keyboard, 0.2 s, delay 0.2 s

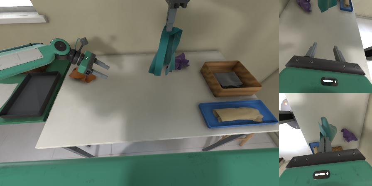R 108 195 450, 0 100 0, -7 0 100, 3. L -173 415 448, 77 63 3, 2 2 -100, 58. Head -3 53. Camera 573, 0 80 60, 100 0 0

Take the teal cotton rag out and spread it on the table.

R> a4 s1 x2 L> d1 r1 s1 l1
